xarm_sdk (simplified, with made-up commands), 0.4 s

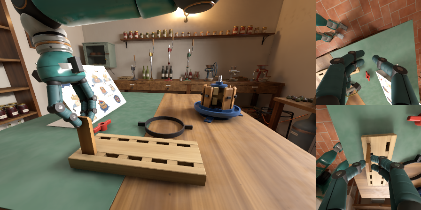R 505 9 130, -16 -15 -98, 81 -59 -4, 9, tips 0 -14 146, 12 13 147, -12 13 147. L 528 210 263, -1 6 -100, 86 51 2, 18, tips 0 18 146, 12 -17 147, -12 -17 146. Base. Head -27 17. Camera 192 -42 243, 85 -43 -30, -45 -89 0
right.set_servo_cartesian([504.5, 9.4, 129.7, -177.5, 12.3, 54.4])
right.set_gripper_position(63)
right.move_thumb(0.0, -13.5, 145.7)
right.move_index(11.5, 12.7, 146.9)
right.move_middle(-11.5, 13.1, 146.5)
left.set_servo_cartesian([528.3, 210.1, 262.8, 179.0, -3.4, 120.4])
left.set_gripper_position(119)
left.move_thumb(0.0, 17.9, 145.5)
left.move_index(11.5, -17.0, 146.7)
left.move_middle(-11.5, -16.7, 146.3)
base.move(0.0, 0.0, 0.0)
head.move(-26.5, 17.2)

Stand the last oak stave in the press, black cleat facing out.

right.set_servo_cartesian([504.5, 9.4, 138.0, -177.5, 12.3, 54.4])
right.set_gripper_position(0)
right.move_thumb(0.0, -5.7, 142.4)
right.move_index(11.5, 6.1, 144.6)
right.move_middle(-11.5, 7.8, 145.0)
left.set_servo_cartesian([528.1, 210.0, 263.1, 179.0, -3.4, 120.4])
left.set_gripper_position(118)
left.move_index(11.5, -16.9, 146.7)
left.move_middle(-11.5, -16.9, 146.3)
